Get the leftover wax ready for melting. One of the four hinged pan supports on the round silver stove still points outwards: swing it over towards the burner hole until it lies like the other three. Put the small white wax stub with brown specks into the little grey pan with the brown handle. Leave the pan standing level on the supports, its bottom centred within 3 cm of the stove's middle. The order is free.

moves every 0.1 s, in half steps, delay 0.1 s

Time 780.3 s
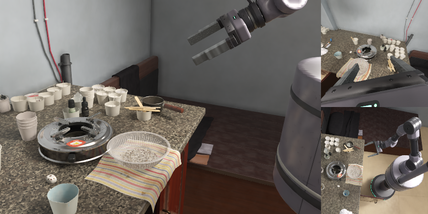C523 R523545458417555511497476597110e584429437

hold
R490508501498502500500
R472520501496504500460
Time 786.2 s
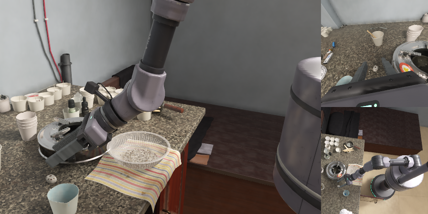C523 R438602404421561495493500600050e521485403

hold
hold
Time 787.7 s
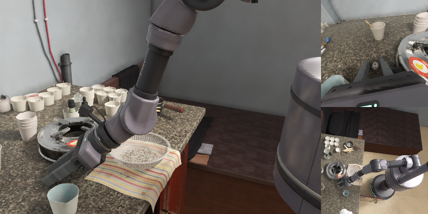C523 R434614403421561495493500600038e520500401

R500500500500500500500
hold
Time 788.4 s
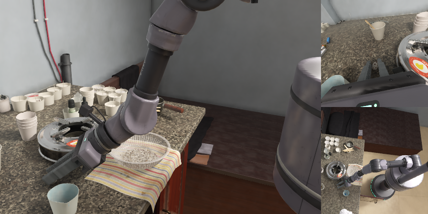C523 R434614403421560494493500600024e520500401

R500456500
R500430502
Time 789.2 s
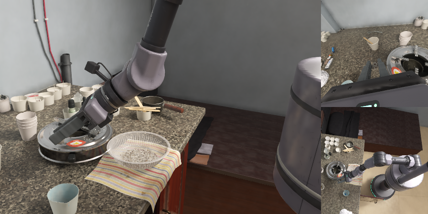C523 R440590413423563499500502600024e524474407

R553500602497520488500
R555502602496520486500
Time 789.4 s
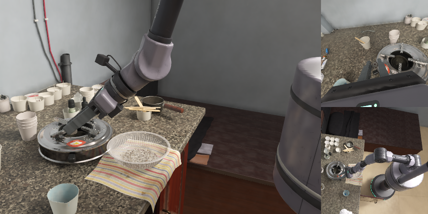C523 R447590427426567503508504600024e528470415

R555502602498520486500
R555502602498520486500
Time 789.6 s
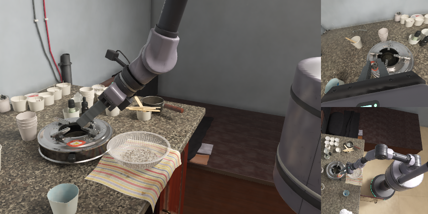C523 R453590438429570507515505599024e531468421

R555502602497520488500
R555502602497520488500
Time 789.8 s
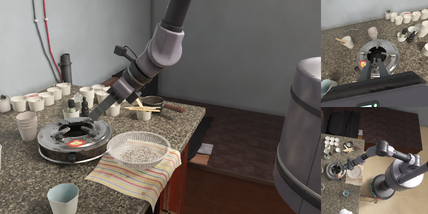C523 R459590448433574511522505597024e534467426

R555502602498520486500
R555500602498518486500
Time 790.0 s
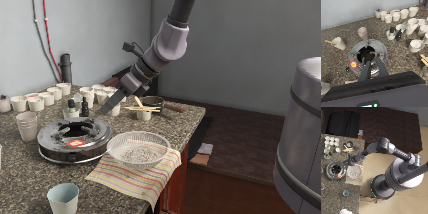C523 R465590459437576515529506595023e537466431

R555500602499520488500
R557502602497520488500
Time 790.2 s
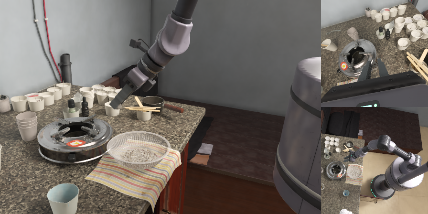C523 R471590470442579518536505593023e541466436

R554502598496520486500
R549500591499518488500
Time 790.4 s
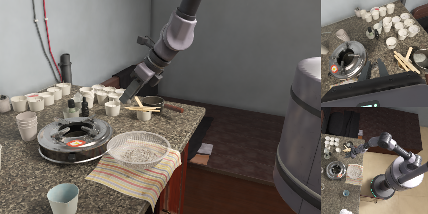C523 R477590481446582520542505590024e545466441

R544500581499516490500
R537500570499514492500
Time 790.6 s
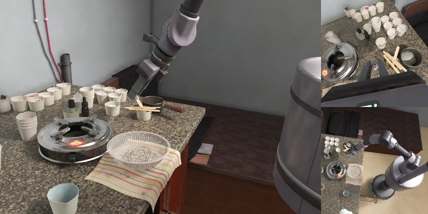C523 R482590490451584523548505588024e547467444

R532498563499512492500
R529498555499510492500
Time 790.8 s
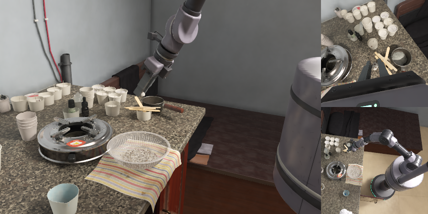C523 R485591495454585524551504586024e549467445

R531500553499510492500
R533502554499512492500
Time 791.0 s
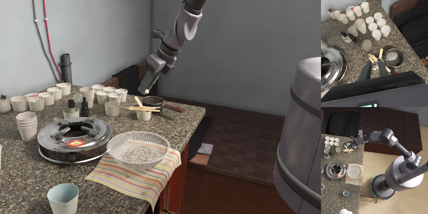C523 R489590503458587525555503583024e551469448

R533504558499512492500
R531518559499512494500
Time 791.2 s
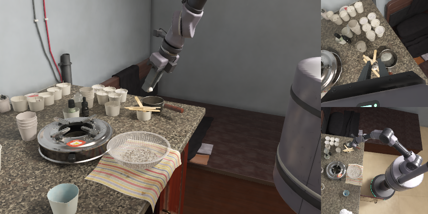C523 R493590509461588526559502581023e553471451

R527534553499510494500
R512540537500506496500
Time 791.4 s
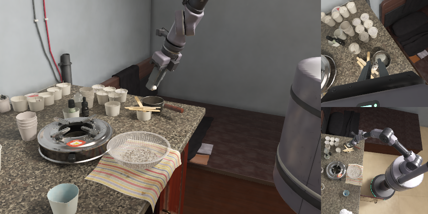C523 R496593515464589527562501578023e554476453

R502538518
R498524504
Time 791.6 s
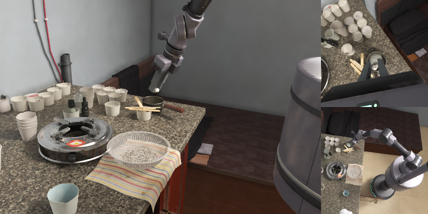C523 R497597519466590527563501577023e554481454

hold
hold
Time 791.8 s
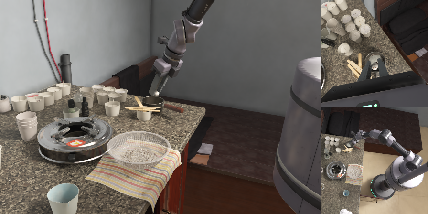C523 R497599519466590527563501577023e554482455

hold
hold
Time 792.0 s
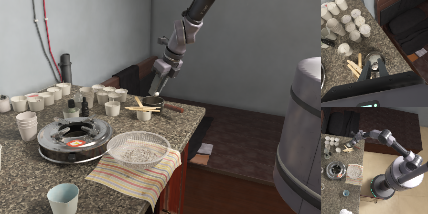C523 R497599519466590527563501577023e554482454

hold
R496520502
R493538505
